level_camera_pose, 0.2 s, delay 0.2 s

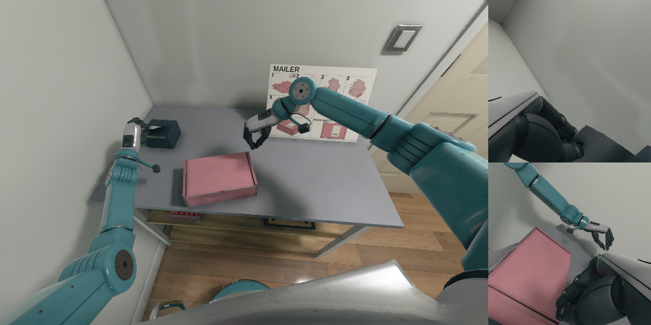R 34 429 415, -10 100 0, -100 -10 2, 0, tips 15 41 124, 21 51 126, 4 49 125. L -371 441 520, -5 43 90, 3 90 -42, 0, tips 15 -40 124, 22 -50 126, 4 -52 125. Base. Camera 580, 0 78 62, 100 0 0
R509607354490600500400490502000t500500500i500500500m500500500 L407610380495543590503590458000t500500500i500500500m500500500 B500500500

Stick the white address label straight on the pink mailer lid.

Rt501504499i499498499 L407604380495542590503591458000t501489496i498509497m501503498
